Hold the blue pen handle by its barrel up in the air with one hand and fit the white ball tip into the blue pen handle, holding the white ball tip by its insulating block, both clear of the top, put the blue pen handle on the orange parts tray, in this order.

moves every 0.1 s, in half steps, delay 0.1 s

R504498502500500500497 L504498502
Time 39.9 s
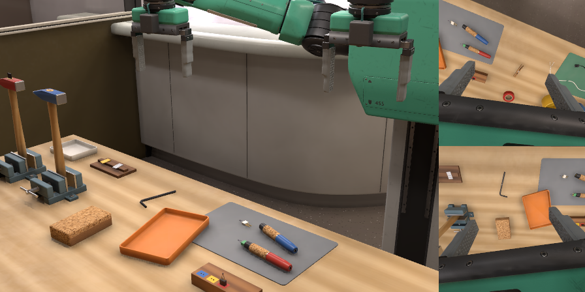C521 R470561530500600499585499447110e475523621 L559559468500600500585500447110e650517455

R505502498500504500500 L502502501502498501500
R512508495500512500492 L498506504502494501492
R523520487500526500500 L491518504507488499500
R534534480501542498492 L484530507512482500485
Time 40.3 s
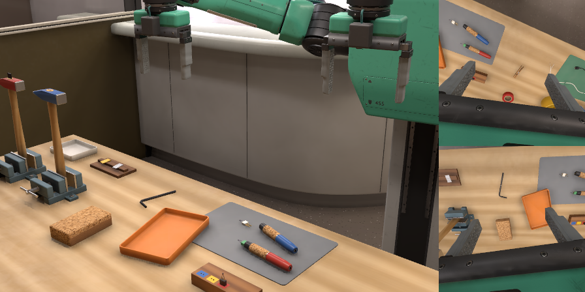C521 R472562529501600499581499441099e475523621 L559560468500600502586501449102e650517455

R539542476499552497500 L479540509513476501500
R541544475499554497491e499498477 L474546511516470500492
R543546476499554497500e500496475 L471550511519468499500
R544546474499556497492e499498472 L470552513521466500491
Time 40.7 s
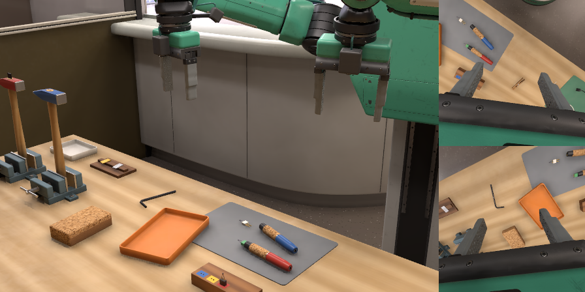C521 R480572523502600499552498415082e475523617 L553570470499599513595505468086e646523454

R544546474500556496500e499502470 L470554513520466502500
R542544473500556496491e499502470 L470558513520466502492
R544546474499556497500e500500466 L470564513521466500500
R543546476499558497492e500500466 L468568512519466499492
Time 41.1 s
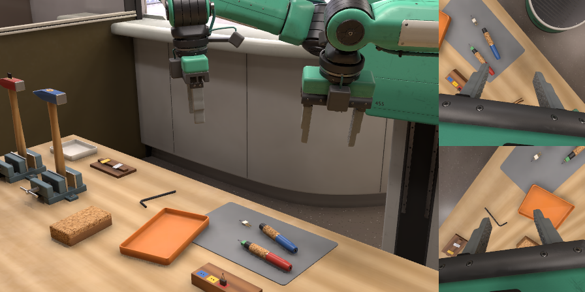C521 R489583517505600498513497401065e475523611 L546582473494596528600508494069e642532453

R544550474499558497500e501502462 L468570512518466501500
R541554475499556497491e501504462 L470574513520466502491
R542560473499556497500 L470580513520466502500
R542570473499556497492 L469584510520466502493
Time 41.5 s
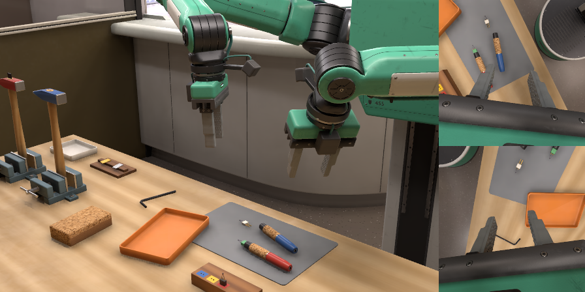C521 R497594511505600496470497405048e475523604 L538599475486591539598506521052e639543452

R544580474499556497500 L471582511518468501500
R544588474499556497494e504518443 L474576511516470500500
R539584478499552497500e507518442 L478562511513476501500
R534574480499544497500e503530449 L487546507509482500500
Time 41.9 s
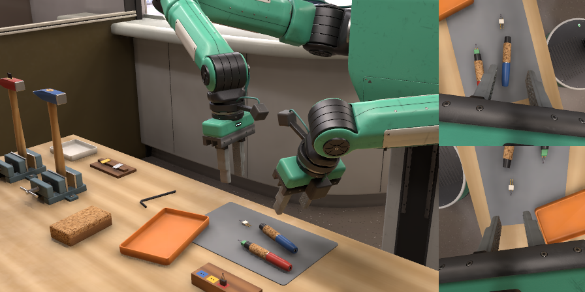C521 R506613505506600494433499426034e475526593 L531617478477586546590501544045e637557453

R524552486498530499500e500536463 L494528503506490501500
R513530493498516499500e499524481 L498514504502496501497
R505512498
L504498502
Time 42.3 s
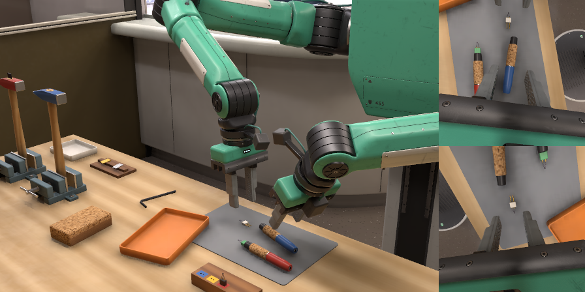C521 R510624502506600492420500440034e476531586 L530623478474584548587499549042e636562453

hold
R502498501
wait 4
R504496502
L504496500
R504496502 L506496501
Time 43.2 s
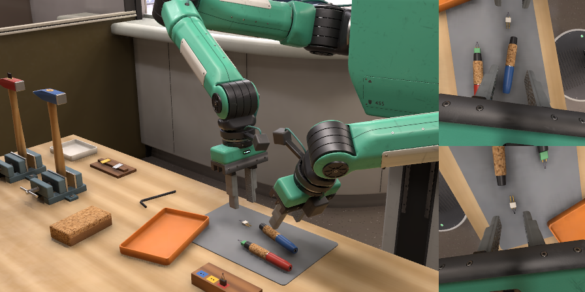C521 R510624502506600492420500440034e475532586 L530623478474584547587499549042e636562453

hold
hold
R503498499500500500497 L502500501500500500497
R503504499 L503504499500500500497
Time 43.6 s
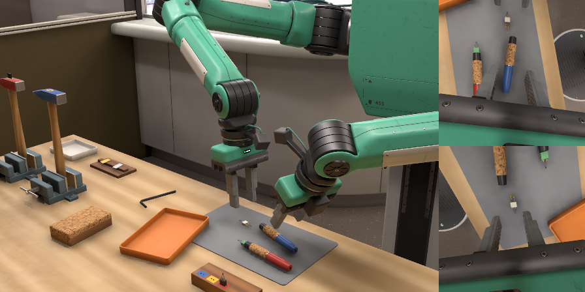C521 R510624503506600492420500440034e475532586 L530622478474584547587499549042e637562453

R503510499500500500494 L504512497500500500495
R501520498 L504524493
R500528496499500502497 L502530492502498501497
R500528496 L502530492
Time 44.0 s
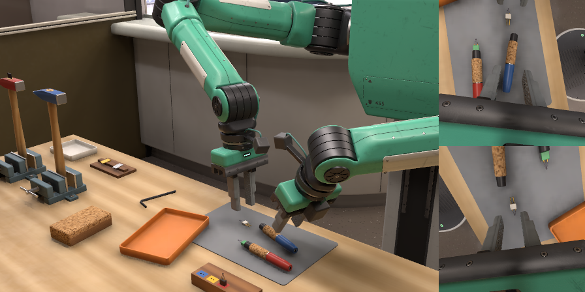C521 R510626502506600492420500440027e475533585 L530626478474584548587499549034e637564453

R502524496 L503526495
R503518499 L503522499
R502514501 L503516499
R502508501 L503510499
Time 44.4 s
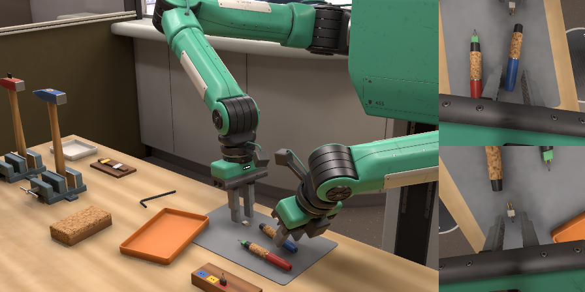C521 R510632501505600492420499440024e475536583 L530632476473583548587499550031e636568454

R503504499 L504506502
hold
hold
R504498502500500500476 L502498501499500502469
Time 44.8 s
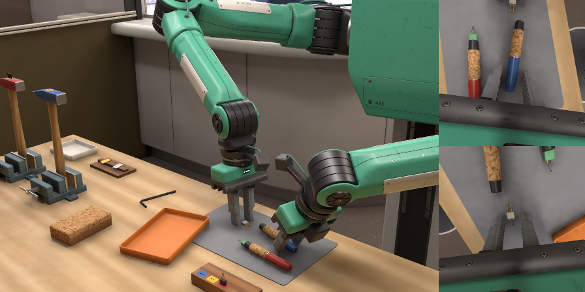C521 R510634501505600492420499440024e476537582 L530634476473584548587499550031e636569454

hold
hold
R502498501
hold
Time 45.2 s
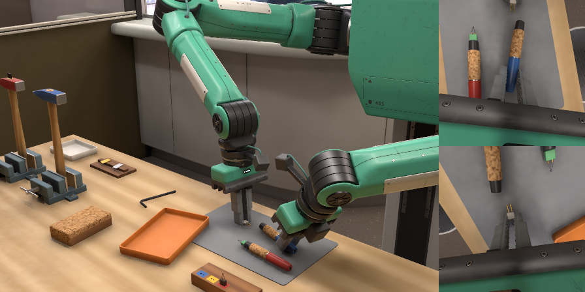C521 R510634501505600492420499440010e475537582 L530634476473584548587500550016e637569454

hold
R502490501 L503488499
R502478501 L503476499e494482499
R502460501500498500500 L504460502e495474497
R504446502 L504446505500496500500
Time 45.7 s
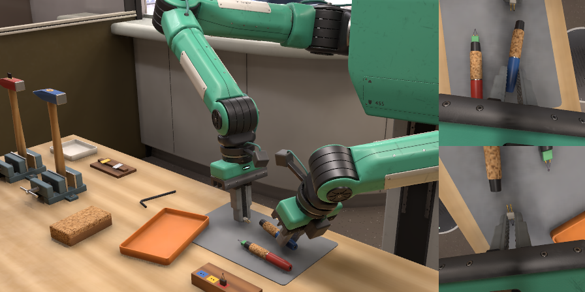C521 R510631501506600492420499440010e475536583 L530631476473584548587500550016e637567454

R502440501502492501500e503470511 L509442509500486500500
R500442500502484501500 L511446513500476500500
R500450500500480500500 L513454518500468500500
R503460499500480500500 L513464518500466500500
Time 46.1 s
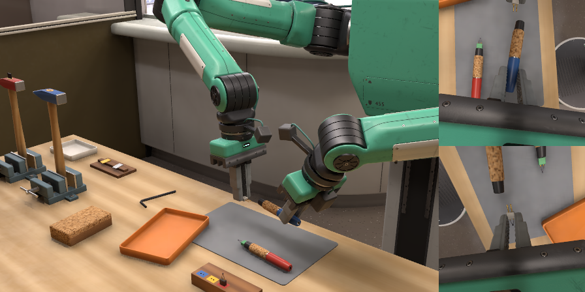C521 R509619501506600493426499433010e476530586 L532619478467584543579500561016e641559451

R504470497500484500500 L509476516500472500500
R504480497500488500500 L508484511502482501500
R504490497500494500500 L505492507502492501500
R505496498 L504496502500496500500
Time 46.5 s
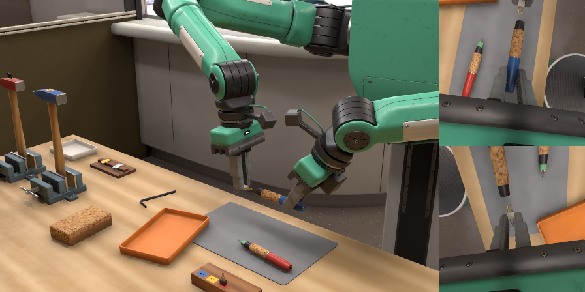C521 R510613501507600493433499425010e476529587 L533615481459584537567500574016e646553449

hold
hold
R502498501
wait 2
R507498499
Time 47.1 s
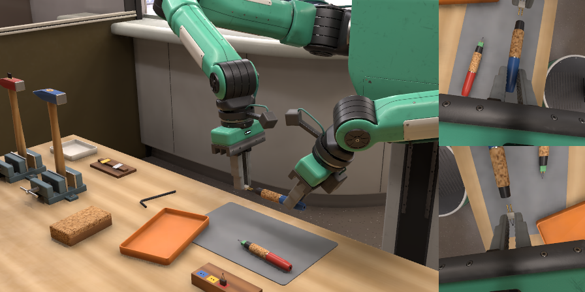C521 R510613500507600493434500425010e476529587 L533615481459584536566500575016e646552449

R511498497
R512498495
R510500494
R510500494
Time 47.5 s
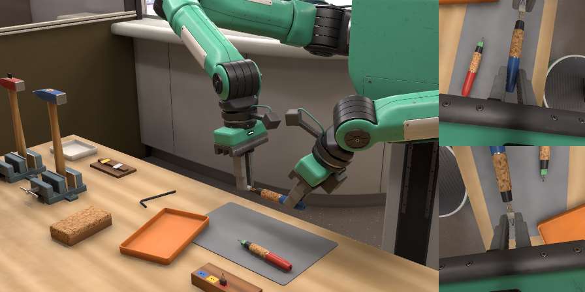C521 R511613500507600493434500425010e476528586 L533615481459584536566500575016e646552449

R510498494
R509496496
R508496498
R505498498
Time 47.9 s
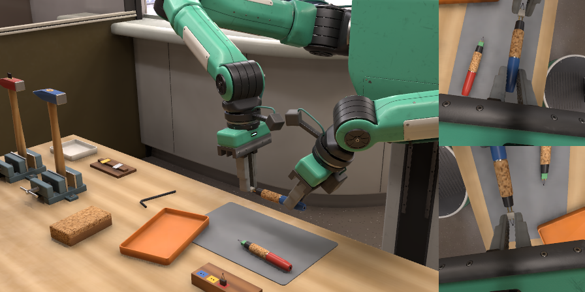C521 R513613498507600493433500425010e477528584 L533615481459584536566500575016e646552449

hold
hold
R505498498
R509498496
R511498492
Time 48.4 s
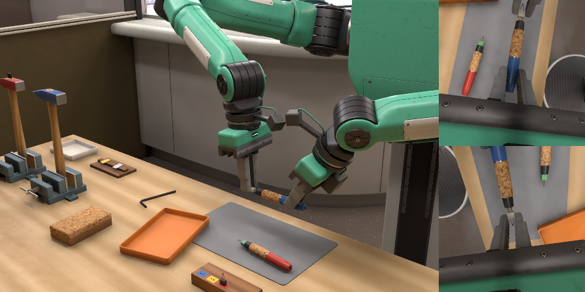C521 R513613498507600494433500425010e477528583 L533615481460584536566499575016e646552449

R515496490
R516496488
R518496487
R517496489
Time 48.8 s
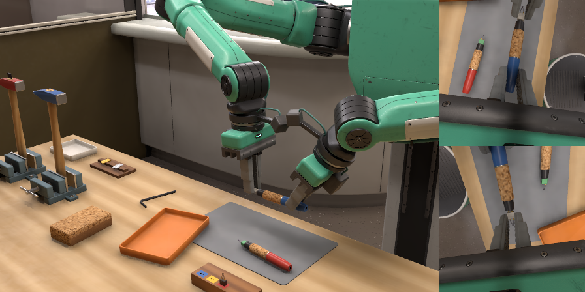C521 R515613497506600494433500425010e478528581 L534615480460584536566499575016e647552449

R516496491
hold
R510496494
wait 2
R508496498e503494495
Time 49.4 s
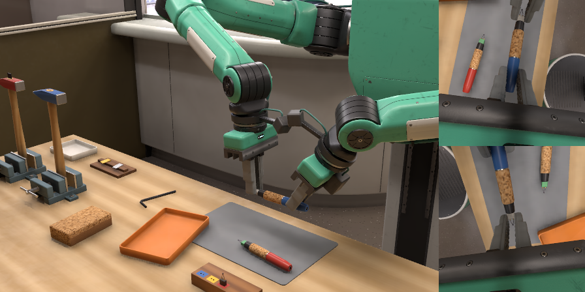C521 R516614496506600494433500425010e478528580 L534615480460584536566499575016e647552449

R504496500e501496498
R500496504
R495496509
R493496508
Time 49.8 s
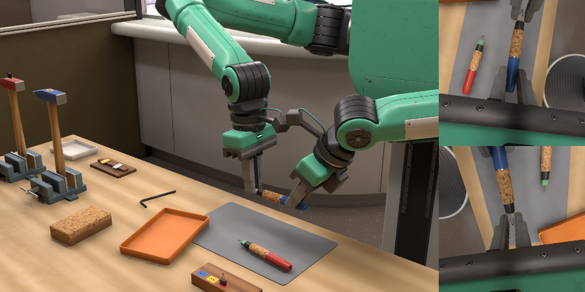C521 R515613497506600494433500425010e478527581 L533615481460584536566499575016e646552449

R494498506
R497498505
hold
hold
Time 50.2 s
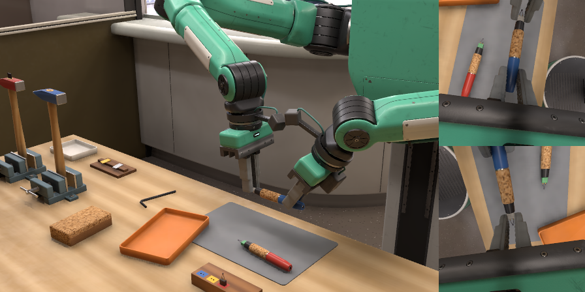C521 R514613497507599493434500425010e477528583 L533615482459583537566500575016e646552449

R499498502499500502514
hold
hold
hold
R503496504
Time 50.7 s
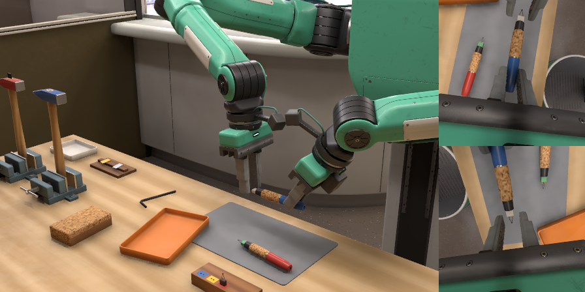C521 R514613498507599492434499425024e477528583 L533615481459584536566500575016e646552449

R501488503
R498476504
R486464513
R471454527
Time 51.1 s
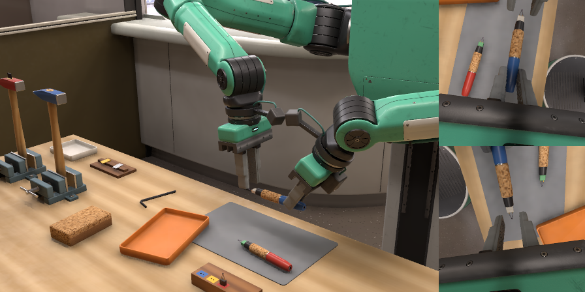C521 R513610498507599492434499425024e477527584 L533615481459584536566500575016e646552449

R450452541
R434458553e488496571 L498498504500496500500
R424468559 L483498506500486500500
R423476560 L464498512500474500500
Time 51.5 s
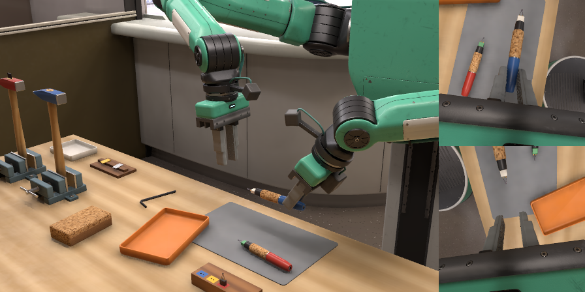C521 R501601508507599492434499425024e475525598 L532615482458584535564499577016e646552449

R422486562 L445498517500460500500
R423492560 L430498523500450500500
R426498560e498518558 L426498523497444501500
R427498558502500501500e501516553 L423498524497442501500
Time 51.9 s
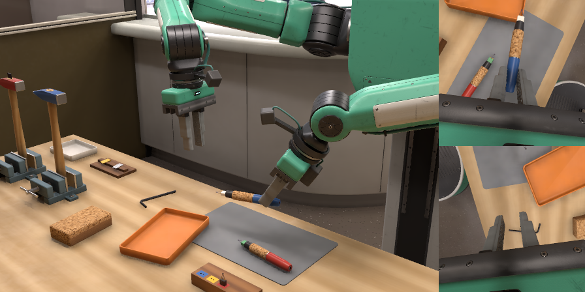C521 R483599521507599492434499425024e473530615 L519615485450584521537499593016e636546453

R435498551e501518544 L421500523499442502500
R446498544e501516535 L424504522500442500500
R463498530 L421512523500440500500
R479498518 L423520524497442501500
